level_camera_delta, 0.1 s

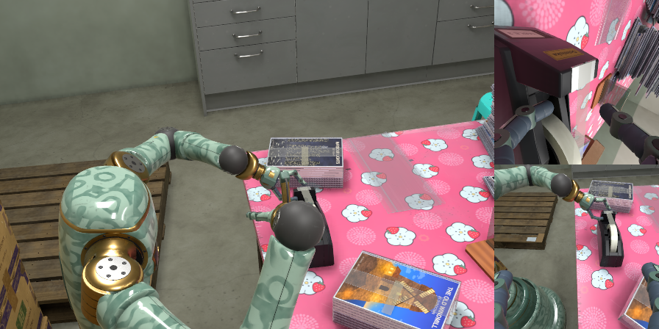R 12 559 725, -12 50 86, 99 -2 15, 83, tips 0 -49 96, 0 49 97. L 63 775 1077, 85 53 -5, 53 -82 22, 31, tips 0 21 97, 0 -21 97. Camera 873, -4 54 84, 100 7 0

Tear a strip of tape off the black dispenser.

R500500500500500500500 L512502499500500500501t500500500i500500500
